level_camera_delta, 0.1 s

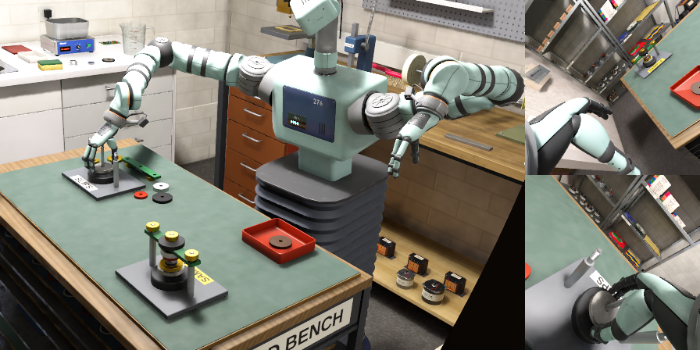R -390 701 1619, 4 100 4, -74 5 -67, 53, tips 13 7 105, 20 73 106, 5 72 105. L 333 485 1225, 0 100 0, 65 0 76, 81, tips 13 10 103, 18 -89 104, 3 -90 105. Camera 767, 3 40 92, 100 -7 0

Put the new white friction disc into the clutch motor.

R500501500500500500512t500493500i500506500m500506500 L500500500
